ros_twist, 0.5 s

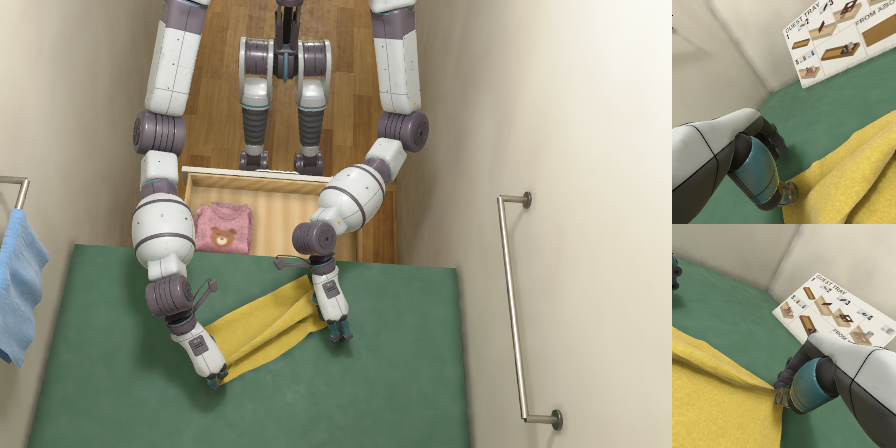R 866 -188 837, 16 9 -98, 87 45 18, 0, tips 22 49 154, 32 66 155, 6 63 153. L 750 99 829, 22 9 -97, -88 -41 -24, 50, tips 22 -23 153, 30 -93 154, 6 -94 154. Base. Camera 1246 -87 2385, -45 13 -88, 6 99 11

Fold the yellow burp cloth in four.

right_twist: {linear: {x: 0.015, y: 0.006, z: -0.012}, angular: {x: -0.03, y: 0.04, z: 0.00}}
right_gripper: {position: 0.000}
right_thumb: {thumb_x: 0.000, thumb_y: 0.000, thumb_z: 0.000}
right_index: {index_x: 0.000, index_y: 0.000, index_z: 0.000}
right_middle: {middle_x: 0.000, middle_y: 0.000, middle_z: 0.000}
left_twist: {linear: {x: 0.020, y: 0.005, z: 0.000}, angular: {x: 0.00, y: 0.00, z: 0.00}}
left_gripper: {position: 0.049}
left_thumb: {thumb_x: -0.002, thumb_y: 0.000, thumb_z: 0.002}
left_index: {index_x: 0.000, index_y: 0.000, index_z: 0.000}
left_middle: {middle_x: 0.000, middle_y: 0.000, middle_z: 0.000}
cmd_vel: {linear: {x: 0.000, y: 0.000}, angular: {z: 0.000}}
